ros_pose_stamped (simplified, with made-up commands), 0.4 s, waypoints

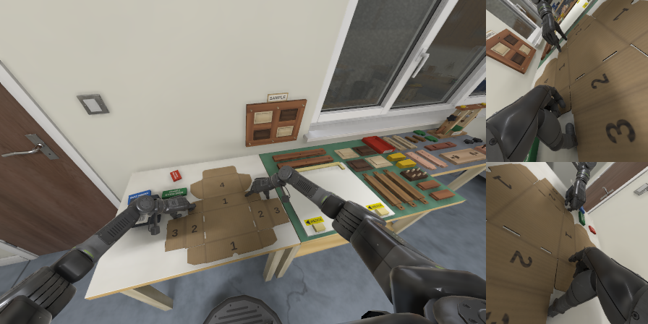R 555 -158 18, 20 7 -98, 17 98 11, 69, tips 18 -11 124, 15 103 124, 6 43 74, -10 40 66, -21 39 60. L 521 201 0, 21 -6 -98, -33 93 -13, 20, tips 17 -22 107, 17 -72 107, 6 -43 75, -10 -40 66, -21 -39 60. Base. Camera 67 -5 708, 74 -12 -67, -15 -99 0
right_pose: {position: {x: 0.5555, y: -0.1576, z: 0.0180}, orientation: {x: 0.090, y: 0.990, z: 0.046, w: 0.098}}
right_gripper: {position: 0.0691}
right_thumb: {thumb_x: 0.0181, thumb_y: -0.0107, thumb_z: 0.1237}
right_index: {index_x: 0.0152, index_y: 0.1034, index_z: 0.1245}
right_middle: {middle_x: 0.0061, middle_y: 0.0434, middle_z: 0.0742}
right_ring: {ring_x: -0.0100, ring_y: 0.0398, ring_z: 0.0660}
right_little: {little_x: -0.0212, little_y: 0.0386, little_z: 0.0599}
left_pose: {position: {x: 0.5209, y: 0.2011, z: -0.0003}, orientation: {x: -0.175, y: 0.978, z: -0.048, w: 0.100}}
left_gripper: {position: 0.0203}
left_thumb: {thumb_x: 0.0170, thumb_y: -0.0224, thumb_z: 0.1066}
left_index: {index_x: 0.0168, index_y: -0.0718, index_z: 0.1075}
left_middle: {middle_x: 0.0059, middle_y: -0.0435, middle_z: 0.0746}
left_ring: {ring_x: -0.0100, ring_y: -0.0402, ring_z: 0.0661}
left_little: {little_x: -0.0210, little_y: -0.0391, little_z: 0.0595}
base: {forward: 0.0000, left: 0.0000, turn_left: 0.000}

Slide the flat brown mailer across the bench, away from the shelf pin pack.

right_pose: {position: {x: 0.5580, y: -0.1620, z: 0.0130}, orientation: {x: 0.095, y: 0.990, z: 0.052, w: 0.092}}
right_gripper: {position: 0.0672}
right_thumb: {thumb_x: 0.0240, thumb_y: -0.0088, thumb_z: 0.1236}
right_index: {index_x: 0.0151, index_y: 0.1034, index_z: 0.1247}
right_middle: {middle_x: 0.0061, middle_y: 0.0434, middle_z: 0.0741}
right_ring: {ring_x: -0.0103, ring_y: 0.0399, ring_z: 0.0666}
right_little: {little_x: -0.0210, little_y: 0.0386, little_z: 0.0598}
left_pose: {position: {x: 0.5232, y: 0.1968, z: -0.0043}, orientation: {x: -0.175, y: 0.979, z: -0.046, w: 0.097}}
left_gripper: {position: 0.0228}
left_thumb: {thumb_x: 0.0191, thumb_y: -0.0197, thumb_z: 0.1076}
left_index: {index_x: 0.0168, index_y: -0.0720, index_z: 0.1075}
left_middle: {middle_x: 0.0060, middle_y: -0.0435, middle_z: 0.0750}
left_ring: {ring_x: -0.0093, ring_y: -0.0402, ring_z: 0.0661}
left_little: {little_x: -0.0212, little_y: -0.0387, little_z: 0.0590}
base: {forward: -0.0048, left: 0.0066, turn_left: -0.012}
